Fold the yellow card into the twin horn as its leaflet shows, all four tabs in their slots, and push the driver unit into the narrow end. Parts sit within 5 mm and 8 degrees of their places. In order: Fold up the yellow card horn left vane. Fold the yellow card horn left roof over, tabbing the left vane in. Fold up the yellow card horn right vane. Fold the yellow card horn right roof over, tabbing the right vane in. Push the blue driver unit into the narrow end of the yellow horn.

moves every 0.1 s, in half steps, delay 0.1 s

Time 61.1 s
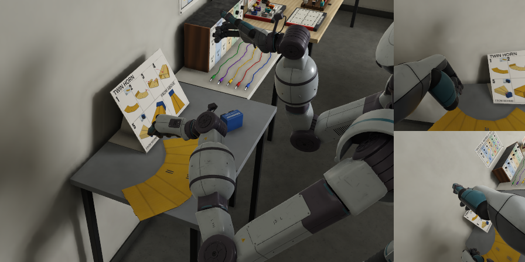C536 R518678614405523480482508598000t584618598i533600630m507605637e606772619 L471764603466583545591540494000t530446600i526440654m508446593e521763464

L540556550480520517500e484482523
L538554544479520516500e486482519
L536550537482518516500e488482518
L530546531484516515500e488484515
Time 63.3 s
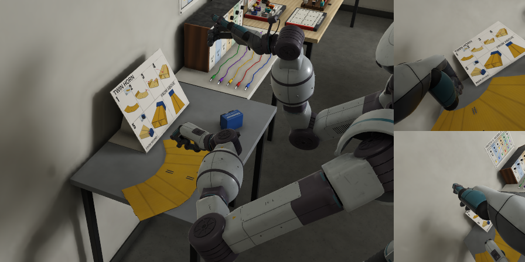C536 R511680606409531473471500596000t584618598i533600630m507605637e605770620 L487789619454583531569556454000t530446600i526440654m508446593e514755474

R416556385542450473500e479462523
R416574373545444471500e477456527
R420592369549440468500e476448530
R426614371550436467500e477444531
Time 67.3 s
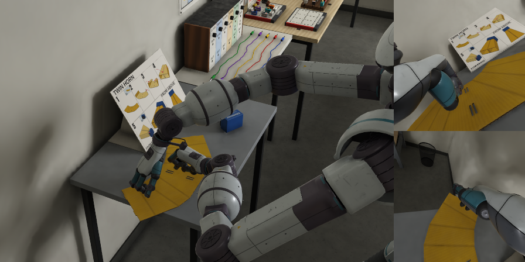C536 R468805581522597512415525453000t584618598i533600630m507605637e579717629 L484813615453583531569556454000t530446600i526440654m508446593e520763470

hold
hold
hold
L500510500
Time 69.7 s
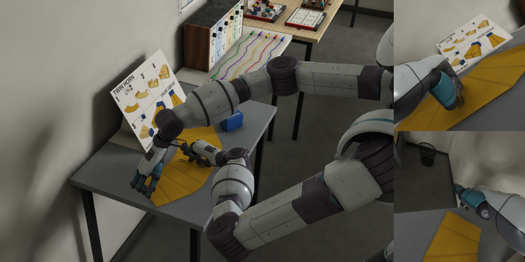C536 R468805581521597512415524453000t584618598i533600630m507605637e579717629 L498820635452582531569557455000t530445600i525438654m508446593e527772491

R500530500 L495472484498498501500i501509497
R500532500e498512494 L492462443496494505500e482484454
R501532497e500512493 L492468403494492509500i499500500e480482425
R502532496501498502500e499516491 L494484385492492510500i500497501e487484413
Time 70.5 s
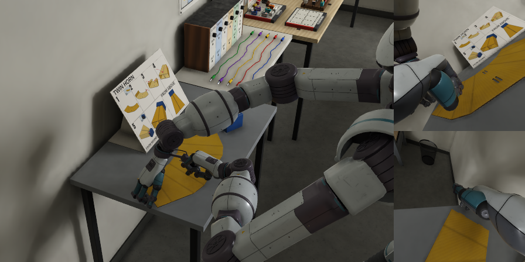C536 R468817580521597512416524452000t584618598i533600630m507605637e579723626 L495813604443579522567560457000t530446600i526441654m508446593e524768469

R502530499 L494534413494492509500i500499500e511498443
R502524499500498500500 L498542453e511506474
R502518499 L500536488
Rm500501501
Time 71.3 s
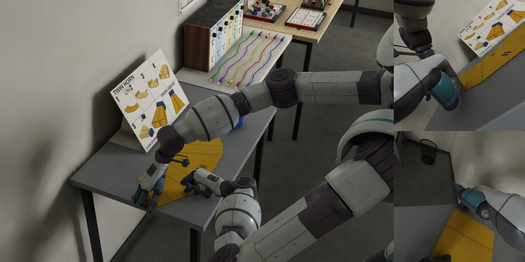C536 R468822580520597512416523451000t584618598i533600630m506604636e579726624 L494820590438577517566562458000t530446600i526439654m508446593e526767457

R510504505m501503503 L497512502
R517498508 L497514502
R516498511501502497500
R514502510 L497514502
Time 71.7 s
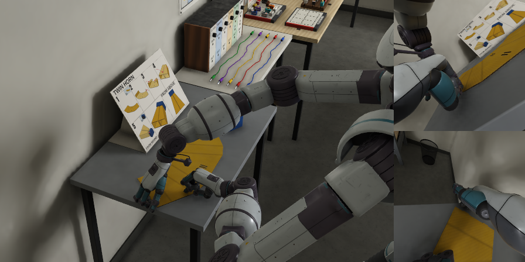C536 R471822580520597512416523451000t584618598i533600630m507606638e580726626 L494820590438577517566562458000t530446600i526439654m508446593e526768457

R511504510501500497500
R512504511
Rm500499500
Rm500497500
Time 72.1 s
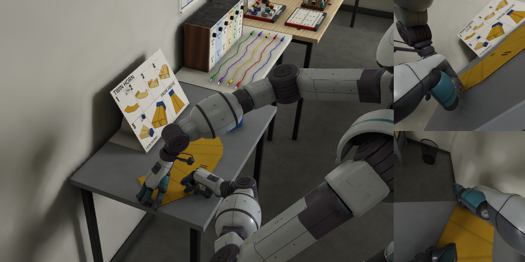C536 R473821581520597512416523452000t584618598i533600630m507610639e582725629 L494820590438577517566562458000t530446600i526439654m508446593e526768457

Rm500494500 Li500501500
hold
Rm499493499
R504504507m499492499 Li500503499
R507504507m499491499
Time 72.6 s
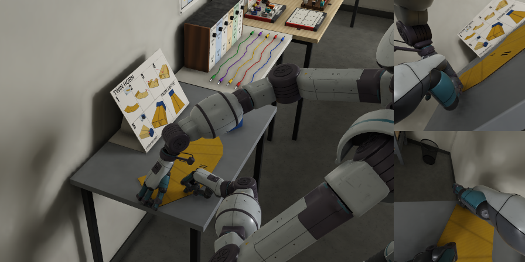C536 R473821581520597512416523452000t584618598i533600630m507610638e582725630 L495820590438577517566562458000t530446600i525438654m508446593e526768457

R508502509m500490499 Li501504498
R507498507m501490498
R504494507m501489498 Li500504498
R503488505m501488497 Li500502499
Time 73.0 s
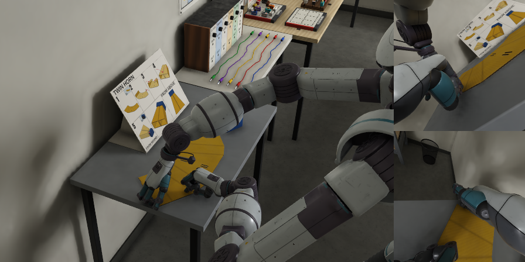C536 R474821582520597512416523451000t584618598i533600630m506610639e583725631 L495820591438577518566562458000t530446600i526440654m508446593e526768458

R503484505m501487497
R506480506m501487497 L493516497497498499500i500501500
R511478510m501487497e506478517
R516474511m500487497
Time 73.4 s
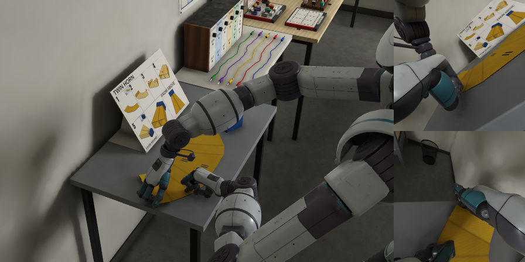C536 R474818582520597512416523452000t584618598i533600630m507608638e583723632 L495820591438577518566562458000t530446600i526440653m508446593e526768458

R521472515 Li500502499
R524474515m500488498
R526478519m501491499
R530484521m501495501 Li500501499
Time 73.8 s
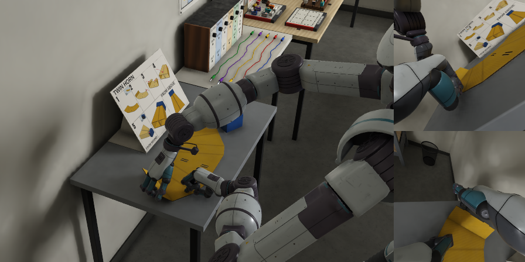C536 R477811584520597512415523452000t584618598i533600630m506600635e585718637 L495820591438577517566562458000t530446600i526440654m508446593e526768458

R531490523m500505502
R532500520m500509502e523488532 Li500501499
R526514533497500502500m500509502 Li500500499
R513522556492500513500m500505501
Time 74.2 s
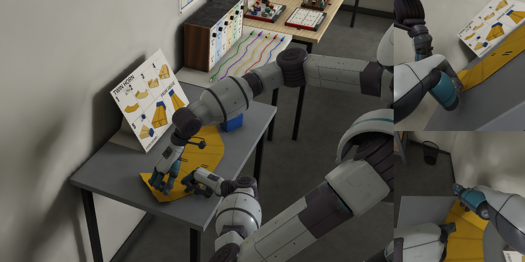C536 R484808588520597512416524452000t584618598i533600630m507600637e590716644 L495820591438577517566562458000t530446600i526440654m508446593e526768458

R503526574489500516500
R505526573 Li500499500
R504524562e527514520
R503526553e518510512 Li500498500
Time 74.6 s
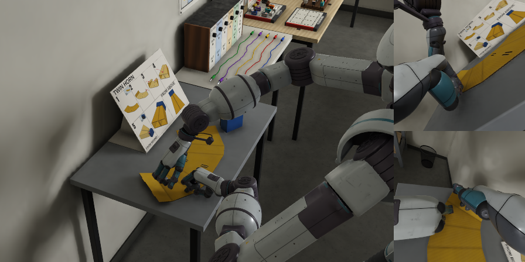C536 R486813600512599507414514451000t584618598i533600630m507605638e600721652 L495820591438577517566562458000t530446600i526440654m508446593e526768458

R501530545e513512506 Li499498500
R497532540e508516502
R498528530e507514500 Li499497500
R501526516
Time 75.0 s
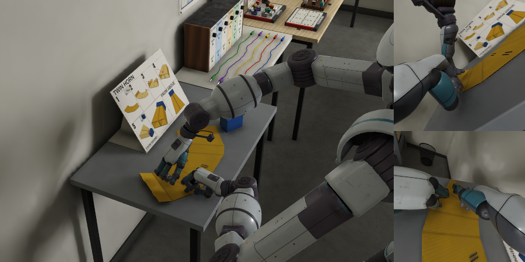C536 R487817608512599507414514451000t584618598i533600630m507605638e602723654 L495820591438577517566562458000t530446600i526440654m508446593e526768458

R500516504 L493514497i499497500
hold
R500504500 Li499496501
hold
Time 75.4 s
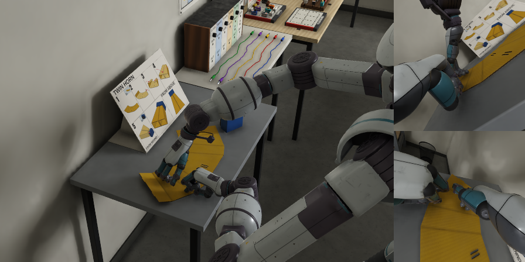C536 R487821611512599507414514451000t584618598i533600630m507605638e603725653 L495820591438577517566562458000t530446600i526439654m508446593e526768458

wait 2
Li499497500
R497504502
R497506502
hold
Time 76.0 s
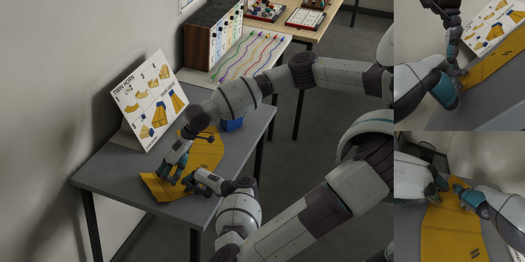C536 R487821611512599507414514451000t584618598i533600630m507605638e603725654 L495820591438577517566562458000t530446600i525438654m508446593e526768458

Li499496500
hold
hold
R495478496
R488452489
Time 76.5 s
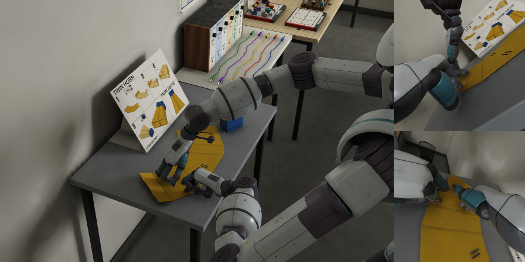C536 R487821611512599507414514451000t584618598i533600630m507605638e603725653 L495820591438577517566562458000t530446600i525438654m508446593e526768458

R473432470e476458492
R462438448501502497500
R447448432 Li499496501
R440466422501500497500
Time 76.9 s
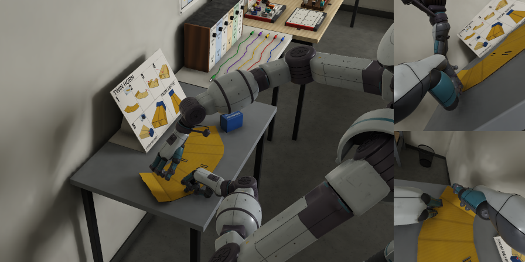C536 R481808604512599507414514451000t584618598i533600630m507605638e599718652 L495820591438577517566562458000t530446600i525438654m508446593e526768458

R437482417501500497500e434492431
R434486416e432492425 Li499498500
R435496418502500499500e434498416
R439510420502500499500
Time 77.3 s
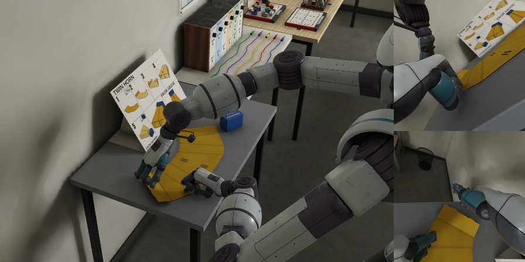C536 R469804588514599508414516452000t584618598i533600630m507605638e586716639 L495821590438577517566562458000t530445600i525437654m508446593e526768458

R455540441502500499500
R478572469e485564443
R507588500502500499500e514584477
R528584518e530576507
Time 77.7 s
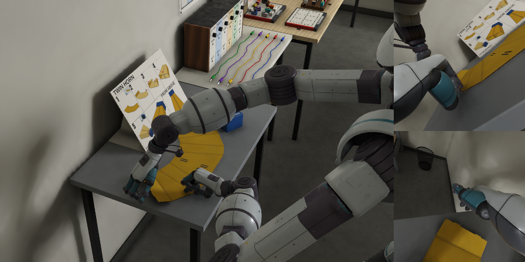C536 R462813578516598508414518452000t584618598i533600630m507605638e577723623 L495820590438577517566562458000t530445600i525438654m508446593e526768458

R539554527
R537526524
R523508516502500499500
hold
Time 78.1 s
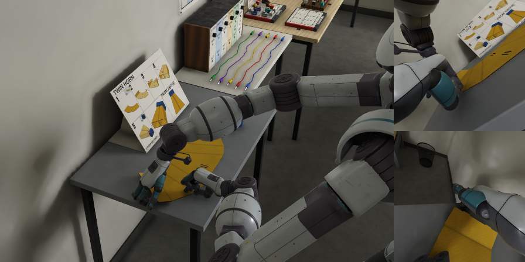C536 R469821582516598509414518452000t584618598i533600630m507605638e583733627 L495820591438577517566562458000t530445600i525438654m508446593e526768458

hold
R497502499500500500500
hold
hold
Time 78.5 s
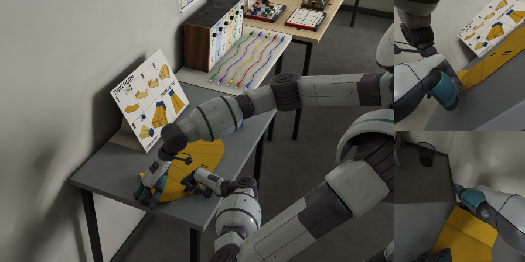C536 R469822582516598509414519452000t584618598i533600630m507605638e584733628 L495820590438577517566562458000t530445600i525438654m508446593e526768458

R516504511498500501500
R534502519498500504500
R535494525496500505500
R525482517494500506500
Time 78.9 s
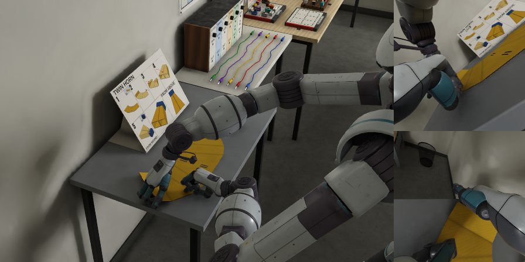C536 R474822584514599509414517452000t584618598i533601630m507605638e587733633 L495820590438577517566562458000t530445600i525438654m508446593e526768458

R521468515
R528458518e528474546
R535458528500500500500e533470550
R539470539e537478550
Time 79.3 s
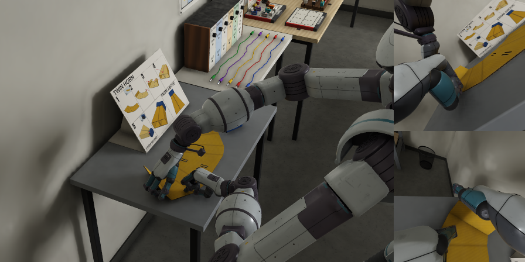C536 R478816587512599507414514452000t584618598i533602630m507605638e594731642 L495820590438577517566562458000t530445600i525438654m508446593e526768458

R535490558i500497499e541492545
R525504575e539498539
R516520583e536506529
R511532579i500497499e529512519
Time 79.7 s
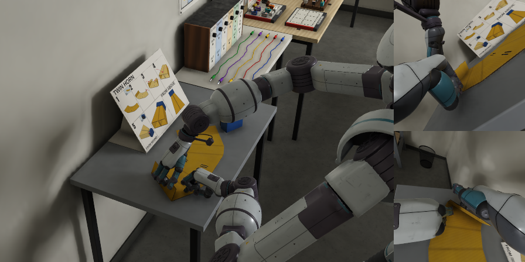C536 R486812599511599507414514452000t584618598i533601630m507605638e601728651 L495820590438577517566562458000t530445600i525437654m508446593e526768458

R506538568
R503540553i499500500m499500500
R502534532i500501501
R501526513m499500500 Li500498500
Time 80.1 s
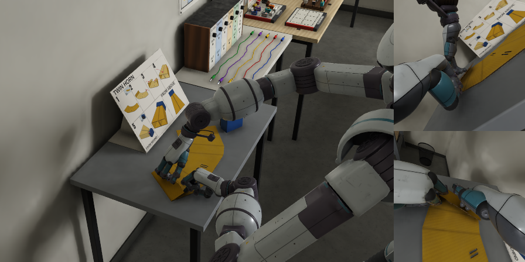C536 R487819611512599507414513451000t584618598i533599629m507605637e606731653 L495821590438577517566562458000t530445600i525437654m508446593e526768458

R499514503
R500508500i500501500
Rm500500501
hold
hold
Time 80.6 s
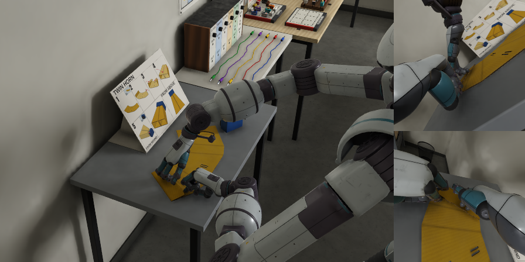C536 R488821612511599507413513452000t584618598i533601630m506605637e607732653 L495820590438577517566562458000t530445600i525437654m508446593e526768458

R498506501m501499501
R498508501m501499502
hold
R498506501
R497494495 Li499499500
R494482487
R493470467
R492464448e483476496
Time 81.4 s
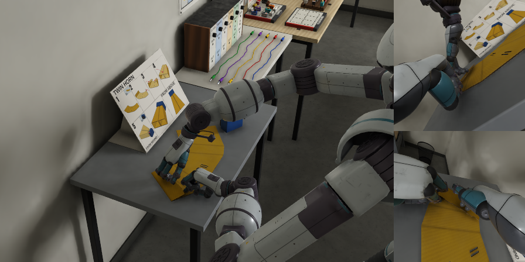C536 R487819611511599507413513452000t584618598i533601630m507604638e606732653 L495821591438577517566562458000t530445600i525437654m508446593e526768458

R490468433m500501500e476478489
R486474430e472484482 L494510499
R484488434499502498500e470494476 L491496501
R482496443 L490480507
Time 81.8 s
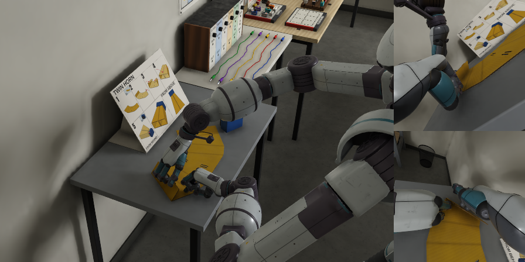C536 R485813599512599507414514452000t584618598i533601630m507605638e602728651 L495820590438577517566562458000t530445600i525437654m508446593e526768458

R482514457501510497500m500500499 L510468522
R487532468503518493500 L538466540500502500500i500499500e498506534
R496542479503524491500 L558496548500504500500i500501500e509520547
R502540484503524491500 L552526547e516528547
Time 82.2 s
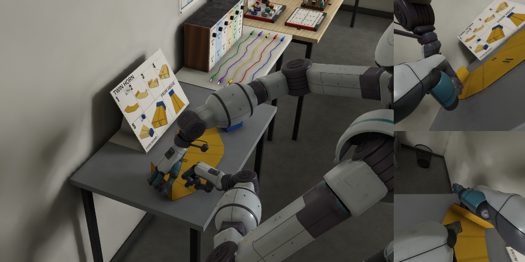C536 R482815590515599507411516458000t584618598i533601630m507605638e596729646 L497815594439577517566562458000t530446600i526439654m508446593e525768461

R504534488505526492500 L533546529e519528533
R503526486505524492500 L512544511i500501500
R502514492 L502530499
hold
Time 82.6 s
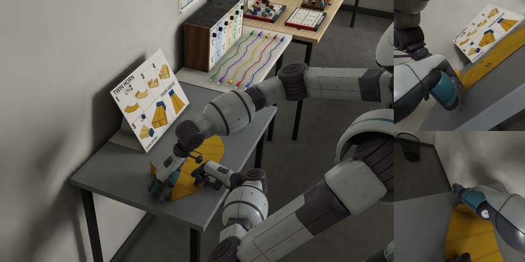C536 R483821587522597506406523475000t584618598i533601630m507605637e593730641 L504820601438577517565563457000t530445600i525438654m508446593e528773468

R498506501500500500500 Li501505499
hold
R497502502 Li501507498
L494518499i501505498
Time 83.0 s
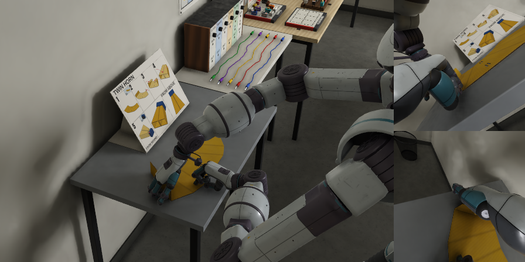C536 R483822587523597506406524477000t584618598i533601630m507605637e592731640 L505821601438576518565563458000t530445600i525435655m508446593e529773468

Li501506498
Li502510497
R498500504
Li502510497
